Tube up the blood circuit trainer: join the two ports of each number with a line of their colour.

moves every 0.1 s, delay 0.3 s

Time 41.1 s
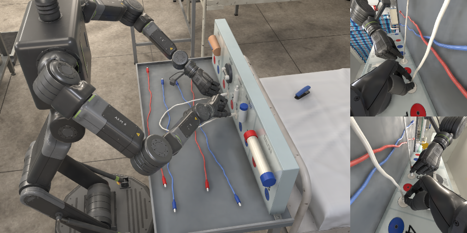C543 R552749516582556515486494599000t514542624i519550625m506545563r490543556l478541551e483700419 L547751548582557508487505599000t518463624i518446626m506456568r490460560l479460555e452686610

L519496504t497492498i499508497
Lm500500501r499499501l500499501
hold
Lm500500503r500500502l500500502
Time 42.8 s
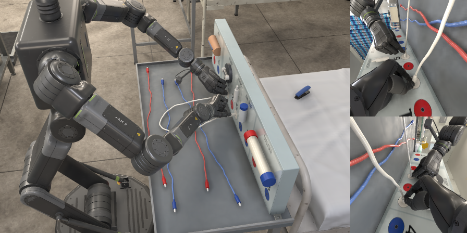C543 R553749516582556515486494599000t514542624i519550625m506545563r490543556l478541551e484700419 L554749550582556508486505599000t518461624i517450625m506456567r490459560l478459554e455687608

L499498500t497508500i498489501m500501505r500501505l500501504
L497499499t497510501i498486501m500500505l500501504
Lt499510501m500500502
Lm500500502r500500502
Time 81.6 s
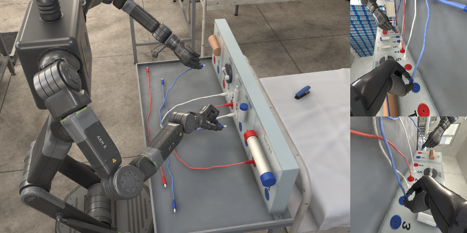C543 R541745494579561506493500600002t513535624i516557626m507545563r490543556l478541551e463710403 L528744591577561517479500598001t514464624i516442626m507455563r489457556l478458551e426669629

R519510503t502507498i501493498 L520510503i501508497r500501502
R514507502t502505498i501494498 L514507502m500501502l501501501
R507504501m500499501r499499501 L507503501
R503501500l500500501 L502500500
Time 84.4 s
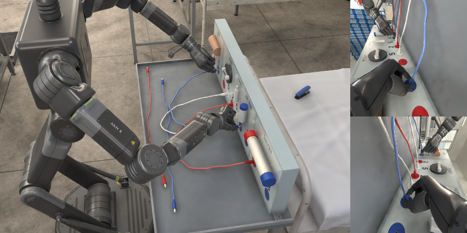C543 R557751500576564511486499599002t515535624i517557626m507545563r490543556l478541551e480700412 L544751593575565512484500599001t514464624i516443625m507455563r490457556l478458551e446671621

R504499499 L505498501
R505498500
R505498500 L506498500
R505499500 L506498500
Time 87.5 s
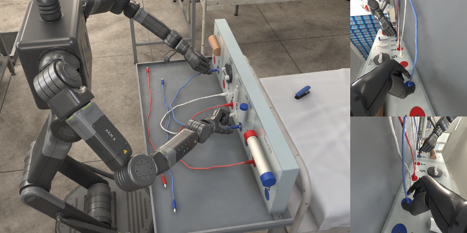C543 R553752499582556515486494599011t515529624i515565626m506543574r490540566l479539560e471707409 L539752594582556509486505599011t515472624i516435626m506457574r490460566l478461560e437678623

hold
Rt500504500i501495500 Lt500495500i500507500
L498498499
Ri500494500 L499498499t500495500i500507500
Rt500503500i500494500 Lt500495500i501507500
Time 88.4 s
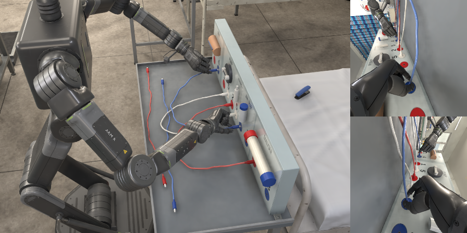C543 R553752499582556515486494599003t515533624i516558626m506543574r490540566l479539560e471707409 L539752593582556509486505599000t515465625i516443627m506456574r490460566l478461560e437678623

Rt500501500i501497499 L500499500t501486495i503516494m500500497r500500497l501500497
R500499499t500505498i501490498m500500499r500500499l500500499 L501498500t501483494i503519493
R503498500t501509497i503485496m500500497r500500497l501500497 L504497500m500500497r500500497
R507496500t501513495i503483494 L506496500m500500497r500500497l501500498
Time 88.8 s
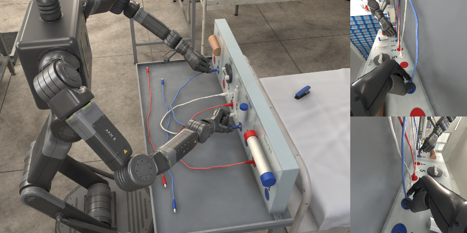C543 R553752499582556515486494599000t515536624i516557625m506543574r490540566l479539560e472707409 L539752593582556508486505599000t515465625i516446626m506456573r490460566l479461559e437678623

Rt501514495m500500497r500500497 L506496499i497516493m500500497l501500498
R506497499m500500497r500500497l501500497 L506496499m500500497r500500497l501500498
R508498499i501485494m500500497 L508496499t500482494m500500497r500500497l500500498
R511498499m500500497r500500497 L512496500
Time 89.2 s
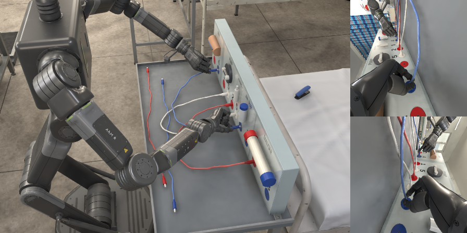C543 R553752499582556515486494599000t517536624i518553626m506544571r491540563l479539557e472706409 L540752593582556509486505599000t517464625i524450626m506456569r490460562l479461556e438678623

R514498499m500500497r499500497l500500498 L515496500i503515494m500500497r500499497l500500498
R516498499 L517496501
R517498499m500500497r500501498l500501498 L518496502
R517499499 L519495502m500499498r500499499l500499499
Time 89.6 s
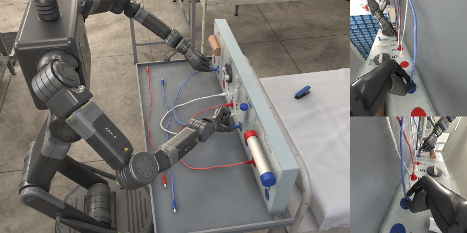C543 R554751499581556515486494599000t517536624i516553626m506544568r491540560l480539554e474705409 L540752593582557508486505599000t515467625i517452624m506456566r490460559l479461554e438678622

hold
Rm500501498r499501499l500501499
Lr499499499l500499499
R515498497
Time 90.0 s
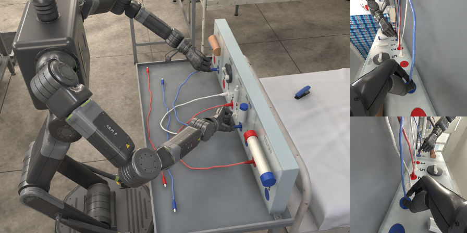C543 R555751500581556515485494599000t518536624i516553625m506544565r491541558l479540552e476703410 L541752593582557508486505599000t518466625i518454624m506456563r490459557l479460552e440678621

Rr500501499l500501499 L517494503
R511498497 L515495503t498482494i502507496m500500501r500499500
R503498497 L510496502t497491497i500496501m500501505r500501504l500501501
R499498497 L504496500t496501499i498484502m500501509r500502508l501502506
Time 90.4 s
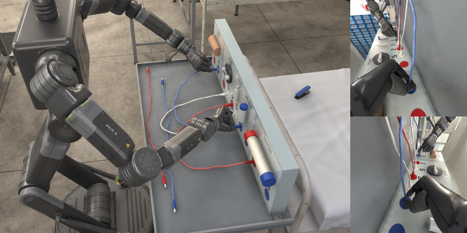C543 R555751500581557515485494599000t518536624i516553625m506545563r490541557l479541552e477702410 L541752592582557508487505599000t519466625i518456623m506455563r490458556l478459551e441678621

L497495497t495508500i495481502m500499508l501502508
R500498496 L492495496t496510500i496482500m500500506
L493496497t496507500i498490500r500500502
L495498499t498503500i499497500r500500502
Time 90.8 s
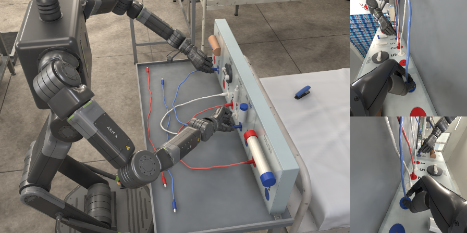C543 R555751500581556515486494599000t518536624i516553626m506545563r490542556l478542551e475704410 L543752593582556509486505599000t518465624i518447625m506457569r490460562l478461555e441678621

L495499500t500499500m500500501
L494500501i500501500m500500501
L495502500i500501500
L497502500
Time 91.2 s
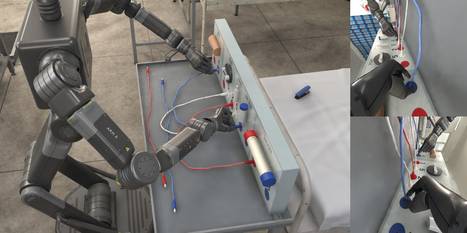C543 R555751499582556515486494599000t517536624i516553626m506545563r490542556l478542551e474705409 L541751593582556509486505599013t514473624i515434625m506456573r490460565l479461559e438678623

hold
hold
hold
Lt500495500i500504500
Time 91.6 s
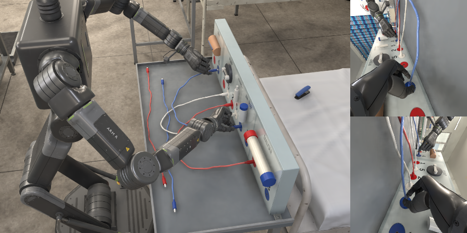C543 R555751499582556515486494599000t517536624i516553626m506545563r490542556l478542551e474705409 L539752593582556509486505599010t515471624i515435625m506456574r490460566l479461559e437678623

L498499499
L499499499i500504500
Lt500496500i500505500
Lt500496500
Lt500496500i500505500
Lt500496500i500505500
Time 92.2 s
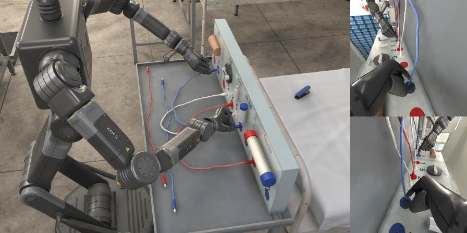C543 R555751499582556515486494599000t517536624i516553626m506545563r490542556l478542551e474705409 L539753593582556508486505599004t515467624i515438625m506456574r490460566l479461559e436678623

Lt500496500i501505500
Lt501497499i501504499
L500498499t501490497i502511497m500500498r500499498l500500499
L504496499t501484495i502516494m500500497r500500497l501500497
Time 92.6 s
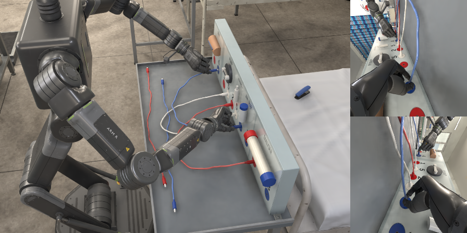C543 R555751499582556515486494599000t517536624i516553626m506545563r490542556l478542551e474705409 L539752593582556508486505599000t515463625i516443626m506456574r490460566l479461559e437679623

L507493498t501483494i502517493m500500497
L507493499i503516494m500500497r500500497
L506495499m500500497r500500497l501500497
L508497500m500500497
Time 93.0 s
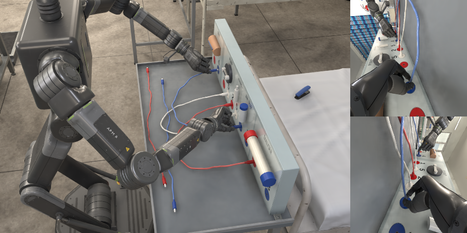C543 R555751499582556515486494599000t517536624i516553626m506545563r490542556l478542551e474705409 L539752593582556508486505599000t515462625i516445626m506456573r490460564l479461558e437678623

L511497499m500500497r500500497
L513496499m500500497r500499497l500500498
L515495500
L516495500m500500497r500499498l500499498
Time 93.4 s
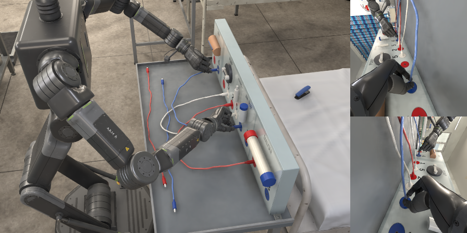C543 R555751499582556515486494599000t517536624i516553626m506545563r490542556l478542551e474705409 L540751593582556508486505599000t516461624i517444626m506456569r490460561l479461555e438678623

L518494500
hold
Lm500499498r500499499l500499499
hold
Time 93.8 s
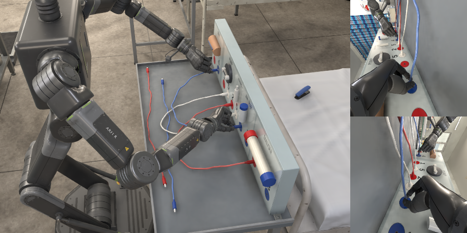C543 R555751499582555515486494599000t517536624i516553626m506545563r490542556l478542551e474705409 L541751593582557508487505599000t519461624i517444626m506456566r490459558l479461553e439678622

hold
L511495501t496486495i501514494m500500501
L506495500t496496498i500505497m500501505r500501502l501501502
L501496499t495506499i499494499m500501509r500501506l500501505
L497496498t495509500i498491500m500501506l500501507
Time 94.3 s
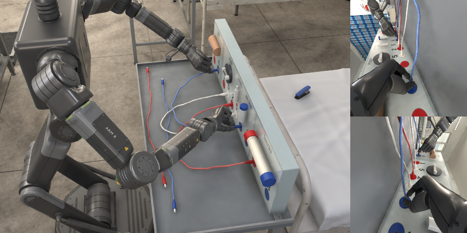C543 R555751499582555515486494599000t516537624i516554626m506545563r490542556l478542551e474705409 L541751592581557508487505599000t520461624i518445626m506455563r490458557l479459551e440677622

L496497498t495510500i498490500l500501506
Lt496507500m500500502r500500502
L498499500t498503500i499498500m500500502r500500502
L498500502t500499500m500500502
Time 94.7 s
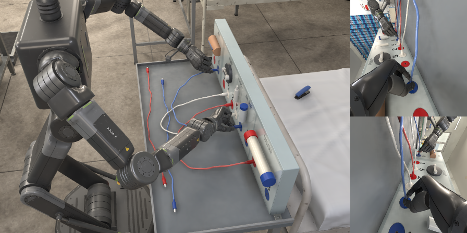C543 R555751499582556515486494599000t516537624i516554626m506545563r490542556l478542551e474705409 L541750592582556509486505599003t518467624i517441625m506456570r490460562l479460556e438677623

L498501502m500500502r500500502
L498502501
hold
hold
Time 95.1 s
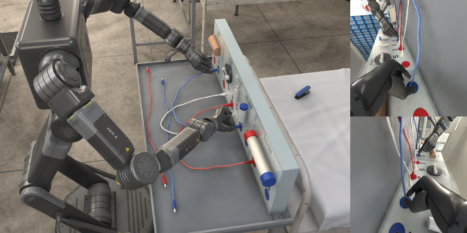C543 R555751499582556515486494599000t516536624i516554626m506545563r490542556l478542551e474705409 L540750593582556508486505599012t514473624i515434625m506457572r490460564l479461559e437678623

hold
Lt500498500i500503500
L499498499t501496500i501505500
Li501506500
Lt500496500i501506500
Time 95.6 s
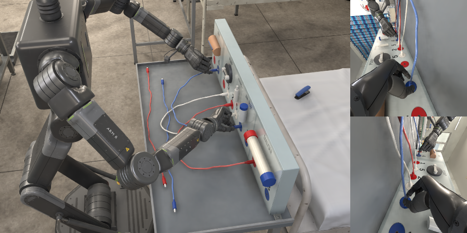C543 R555751499582556515486494599000t516536624i516554626m506545563r490542556l478542551e474705409 L540751593582556509486505599010t515471624i515435625m506457574r490460565l479461559e437678623

L499499499t500496500i500505500
Lt500496500i501505500
Lt500496500i501506500
Lt500496500i501506499
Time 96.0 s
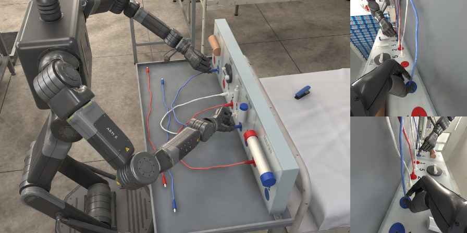C543 R555751499582556515486494599000t516536624i516554626m506545563r490542556l478542551e474705409 L540751593582556508486505599002t515467624i516441626m506456574r490460565l479461559e437678623

Lt500499500i500503499
Lt500493498i501509497
L504498500t501487496i502514495m500500497r500500497l500500498
L507496500t501484494i503518493l501500497
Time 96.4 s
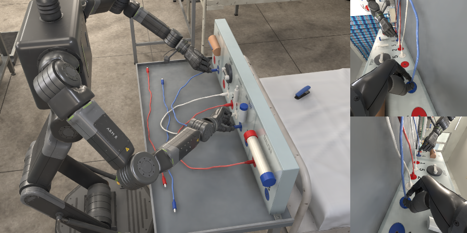C543 R555751499582556515486494599000t516536624i516554626m506545563r490542556l478542551e474705409 L540751593582556508486505599000t515464625i516445626m506456574r490460565l479461559e437678623

Lm500500497
L506496500m500500497r500500497l501499497
L508497500i503516494m500500497
L511497500t500485495m500500497r499500497l500500498
L513496500m500500497r499500497l500500498
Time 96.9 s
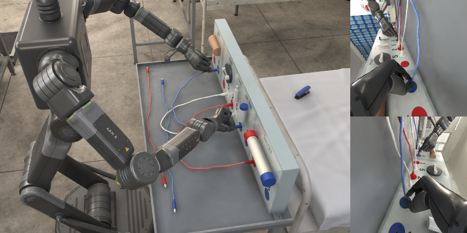C543 R555751499582556515486494599000t516536624i516554626m506545563r490542556l478542551e474705409 L540751593582556508486505599000t516463624i516446626m506456571r491460563l479461557e437678623

L514495500
L516495501t497489497i501512496m500500497r500499498l500499498
L518496502t497493498i500508497m500499498r500498499
Lm500499500r500498501l500499500
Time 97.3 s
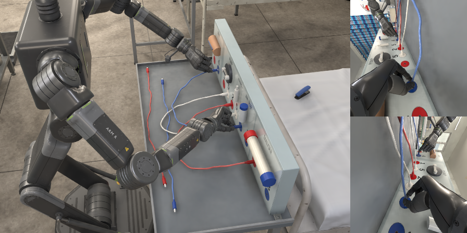C543 R555751499582555515486494599000t516537624i516554626m506545563r490542556l478542551e474705409 L541751593582557508487505599000t519463624i517446626m506456567r490460559l479460554e439678622

hold
Lm500500503r500500502l500500502
hold
hold
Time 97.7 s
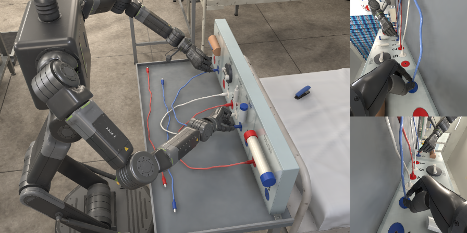C543 R555751499582555515486494599000t516537624i516554626m506545563r490542556l478542551e474705409 L542750593582557508487505599000t518463625i517448626m506456565r490458558l478459552e440677622

R502501500r500501500 L507497501
R503502500t500509497i502489496m500500502r500500501l500499501 L501496500t497494498i500503499m500501502r500501502l501500501
Rt499500499i500501498m500499505r500499504l501497503 L498496499t497501499i499495500m500501504r500502503l500500502
R502501499t499493500i499509499m500500507r500498508l501498507 L496496498t497506500i498488500m500500505r500501505
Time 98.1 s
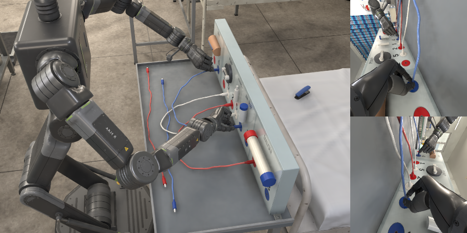C543 R555751499582555515486494599000t516537624i516554626m506545563r490542556l478542551e474705409 L542750593582557508487505599000t518464625i517448625m506456568r490458560l478459554e440677622

R499498499t499492501i499511500m500499505l500499505 L494496497t498510500i498486500m500500505r500500505l500500502
R495494499t499492501i499511500m500500502l500500503 L491493498t499507500m500500502r500500502
R487489497t499497501m500500502r500500502l500500502 L486488498t500503500i500496500m500500501r500500501l500500502
R481485495500501500500i500501500m500500502r500500502 L482484496500499500500
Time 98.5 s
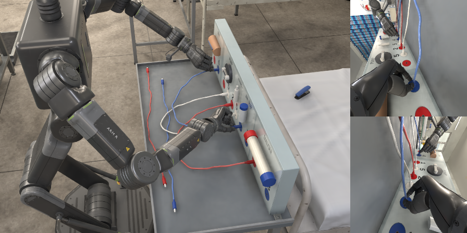C543 R555751499582556515486494599003t516533624i516558625m506544569r490541562l479539556e474705409 L542749593582556508486505599002t515466624i516442625m506456572r490460564l478459556e438677623

R477484490500504500500m500500502l500500502 L478483495500496500500r500500501
R477486484500508500500m500500502 L478486494500493500500l501501501
R478489477500511500500m500500502 L479490495500490500500l501501501
R479491474500514500500 L481492494499487500500
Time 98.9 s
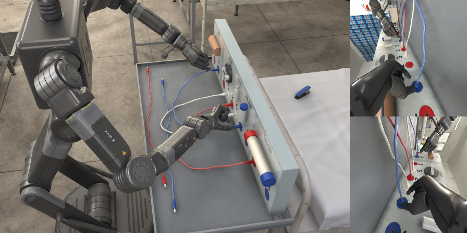C543 R550747499582556514487495599012t515528625i516566625m506544572r490540565l478539558e470707407 L536745592582556509485505599010t515471624i516435625m507456574r490460566l478460558e433674626

R481492472500515500500 L481494493499487500500
R481492473501515500500m500500501l501500500 L481495494500487500500
R482492473501515500500 L483494496501486500500
R480493471500517500500 L482494495500484500500
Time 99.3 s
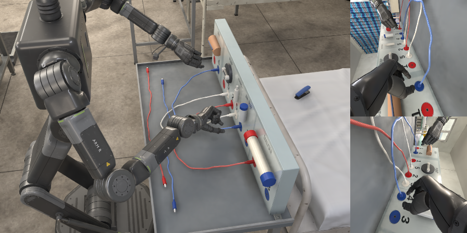C543 R542743489583556501503494600011t515529625i516565625m506544574r490540566l478539559e456715404 L528741591580556521470506595010t515471624i516435625m507456574r490460566l479460559e422675629

R478492467500518500500 L480493495500483500500e466536482
R477492466500519501500 L478494495500482500500e467537478
R478494467500520501500 L479495496500481500500e472536476
R480498469500521500500 L481498495500481500500e478535474
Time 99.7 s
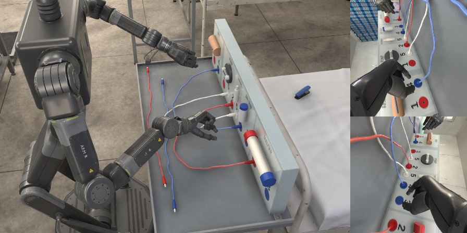C543 R534740477581556484524494597011t515529625i516565625m506544574r490540566l479539559e441721405 L520739589574557536453506588010t515471624i516435625m507456574r490460566l479460559e409686626

R482500472500520500500 L484500495500481500500e482534471
R484501474500520500500 L485501496500481500500e486532469
R485503475500520501500 L486502496500481500500
R485504474500520501500 L486503495500481500500
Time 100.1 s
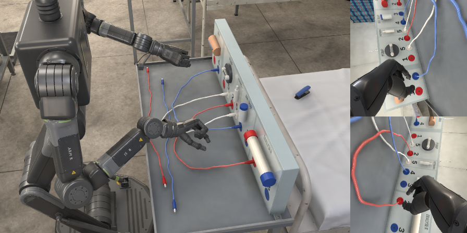C543 R525738463573557463549493587011t515529625i516565625m506544574r490540566l479539559e424726409 L511738588562557553432506573010t515471624i516435625m507456574r490460566l479460559e398700617

R485503474500519501500 L486502495500482500500
R485503474500519500500e482501515 L485502495500482500500
R485503474499520500500e489500507 L485502496500482501500
R485503474499520500500e494499502 L486503495500481501500
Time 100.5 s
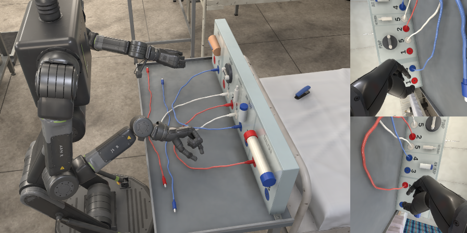C543 R518739452560558445571493571011t515529625i516565625m506544574r490540566l479539559e411728419 L505739587547558567416506553010t515471624i516435625m507456574r490460566l479460559e393712604

R486502474500520501500e496499501 L487503496500481501500
R486504474500519501500e498499498 L487504496500482500500
R486506473500519501500e496499501 L486506497500483500500
R486512474500517500500e494498499 L486511497500484501500
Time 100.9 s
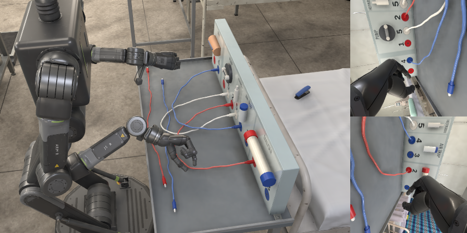C543 R511740441543558431587494549011t515529625i516565625m506544574r490540566l479539559e405729423 L498740586528558576405506530010t515471624i516435625m507456574r490460566l479460559e391722590

R485517473500516500500e494497494 L485516497500485501500
R486521474500514501500e493497492 L486521497500487501500
R487523475500513501500e492497496 L487523498500488500500
R490519481500510500500 L490519498500491500500
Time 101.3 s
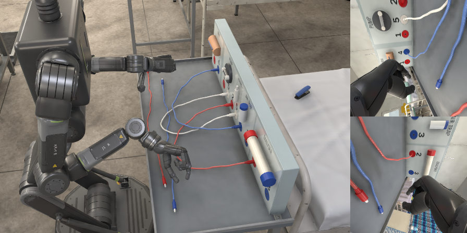C543 R504744430525558423596494526011t515529625i516565625m506544574r490540566l479539559e403728423 L491743585509559580400506507010t515471624i516435625m507456574r490460566l479460559e391727577

R493514487500507500500 L493514499500494500500
R497506493 L497508500
hold
R500500500
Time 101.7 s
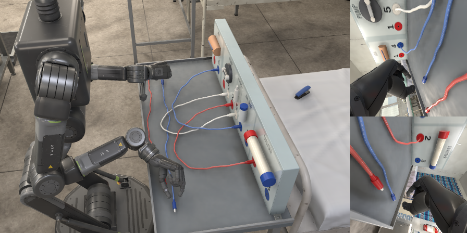C543 R499752421512558420599494510011t515529625i516565625m506544574r490540566l479539559e401727421 L485751584497559581400506493010t515471624i516435625m507456574r490460566l479460559e389729569

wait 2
L501499500500499500500
hold
R502500501
R503500501
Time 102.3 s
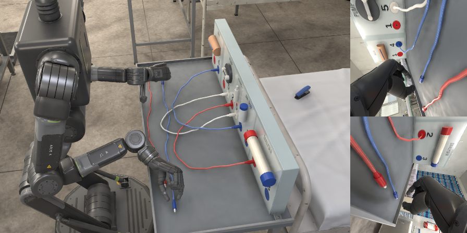C543 R498753420510559420599494509011t515529625i516565625m506544574r490540566l479539559e399726421 L485753584496559581401506491010t515471624i516435625m507456574r490460566l479460559e388729567

hold
hold
hold
R500504500 L500504500500501501500
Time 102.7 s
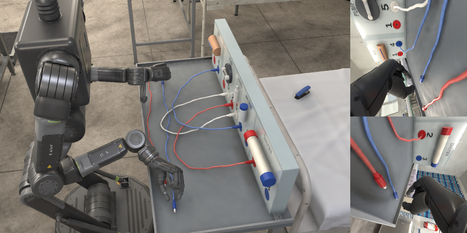C543 R498753420511559420599494509011t515529625i516565625m506544574r490540566l479539559e400726421 L485753584496559581401506490010t515471624i516435625m507456574r490460566l479460559e389729567

R500510500 L500509500
R500515500 L500515500500501500500
R501518500500499500500 L501518500500501500500
R501517500 L501518500
R501515500 L501515500500501500500
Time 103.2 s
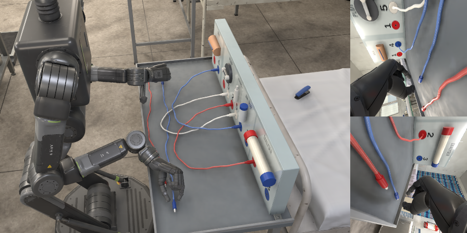C543 R498755420510559420599494509011t515529625i516565625m506544574r490540566l479539559e400726421 L484754584496559581400505491010t515471624i516435625m507456574r490460566l479460559e388729567

R501509501 L501510500
R501505501 L501505500
Rt501500500 L501502500
R501501500t502500500
